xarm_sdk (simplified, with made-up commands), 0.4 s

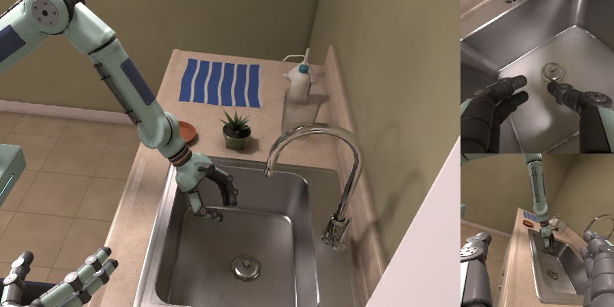R 498 -213 375, 20 98 -7, 91 -17 37, 152, tips 0 -92 177, 15 90 178, -15 90 178. L 771 144 167, 64 -16 -75, -43 -88 -18, 33, tips 0 29 176, 15 -27 178, -15 -27 178. Camera 774 -651 1055, 0 75 -66, 99 7 8
right.set_servo_cartesian([498.5, -212.8, 374.6, 100.8, -68.0, 158.1])
right.set_gripper_position(850)
right.move_thumb(0.0, -91.7, 176.7)
right.move_index(15.2, 90.1, 178.2)
right.move_middle(-15.2, 90.1, 178.2)
left.set_servo_cartesian([771.4, 144.1, 166.7, -166.4, -39.3, -34.7])
left.set_gripper_position(185)
left.move_thumb(0.0, 28.8, 176.0)
left.move_index(15.2, -26.7, 177.7)
left.move_middle(-15.2, -26.9, 177.9)

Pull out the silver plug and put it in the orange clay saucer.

right.set_servo_cartesian([498.5, -212.9, 374.7, 100.7, -68.0, 158.3])
left.set_servo_cartesian([824.7, 82.6, 106.2, -166.4, -35.7, -33.9])
left.set_gripper_position(193)
left.move_thumb(0.0, 29.6, 176.1)
left.move_index(15.2, -27.6, 177.9)
left.move_middle(-15.2, -27.3, 177.6)
